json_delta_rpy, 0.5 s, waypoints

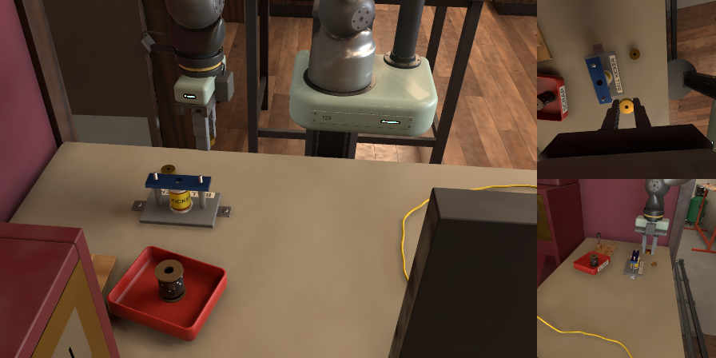R 464 -216 113, 0 0 -100, -100 7 0, 23. Camera 1155 -41 601, -77 -8 -63, -11 99 1

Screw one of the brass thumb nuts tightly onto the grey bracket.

{"arm": {"position": {"x": 46.6, "y": -2.1, "z": -9.3}, "rotation": {"roll": -0.1, "pitch": -0.2, "yaw": 48.8}, "grip": 0.00}}
